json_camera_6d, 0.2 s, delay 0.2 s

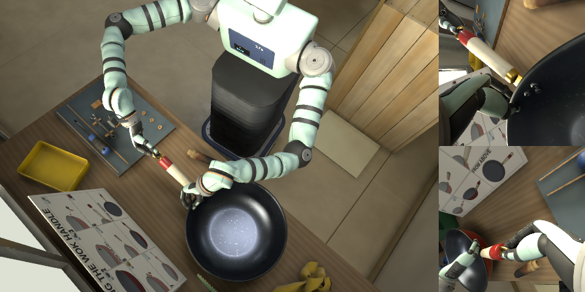R -207 22 1002, 80 58 -12, -30 58 75, 2, tips 13 32 106, 18 44 106, 4 49 107. L -87 194 999, -8 85 52, 87 31 -38, 0, tips 12 -34 103, 18 -43 105, 3 -43 103. Base. Camera 1070, 6 -44 -90
{"right": {"position": [-0.207, 0.022, 1.002], "rotation": [-0.510, 0.569, -0.644, -0.304, 0.582, 0.755], "gripper": 0.002, "thumb": [0.013, 0.032, 0.106], "index": [0.018, 0.044, 0.106], "middle": [0.004, 0.049, 0.107]}, "left": {"position": [-0.087, 0.194, 0.999], "rotation": [0.479, -0.423, 0.769, 0.875, 0.305, -0.376], "gripper": 0.000, "thumb": [0.012, -0.034, 0.103], "index": [0.018, -0.043, 0.105], "middle": [0.003, -0.043, 0.103]}, "base": [0.000, 0.000, 0.000]}

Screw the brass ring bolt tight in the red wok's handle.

{"right": {"position": [-0.205, 0.023, 1.004], "rotation": [-0.709, 0.678, 0.194, 0.260, -0.004, 0.966], "gripper": 0.000, "thumb": [0.014, 0.049, 0.098], "index": [0.017, 0.036, 0.101], "middle": [0.004, 0.041, 0.103]}, "left": {"position": [-0.087, 0.194, 0.999], "rotation": [0.476, -0.423, 0.771, 0.876, 0.306, -0.373], "gripper": 0.000, "thumb": [0.020, -0.075, 0.072], "index": [0.015, -0.017, 0.087], "middle": [0.005, -0.022, 0.086]}, "base": [0.000, 0.000, 0.000]}
